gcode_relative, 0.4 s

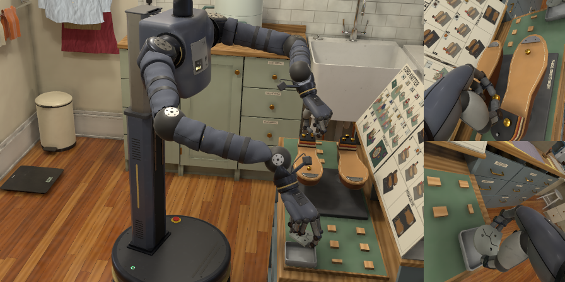R 662 -475 84, 0 0 -100, 89 -46 0, 54, tips 15 11 124, 23 80 125, 7 80 125, -10 43 56, -22 42 51. L 575 -60 189, 1 -1 -100, -88 48 -1, 1, tips 18 -34 106, 18 -57 108, 7 -44 63, -10 -42 56, -22 -41 52. Base. Camera 877 -1618 923, -36 82 -44, 91 41 3

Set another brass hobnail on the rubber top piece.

T1 G91 G1 X0.0 Y0.0 Z0.0 A0.0 B0.0 C0.0 S39.9
T2 G91 G1 X-6.0 Y27.8 Z0.9 A0.2 B-0.4 C-1.5 S0.0
T2 M100 (ring) 0.4 -1.7 -0.7
